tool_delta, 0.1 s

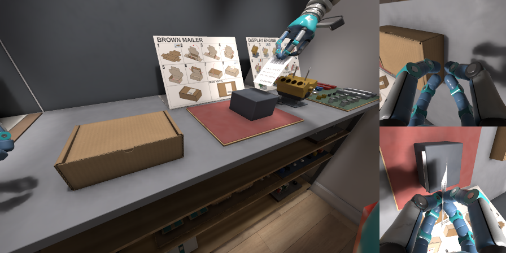R 319 47 530, -50 83 -23, -83 -40 39, 0, tips 0 -5 124, 9 0 120, 0 9 120, -6 0 124. L -294 144 155, 52 82 23, -25 41 -88, 12, tips 0 13 123, 13 0 123, 0 -12 123, -13 0 123. Base. Head -35 31. Camera 246, 0 52 85, 100 0 0

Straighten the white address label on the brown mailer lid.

R511510509499497505499t500509495i497500499m500497499r514500492 L500500500t500500500i500500499m500499500r500500500 B500500500 E501500
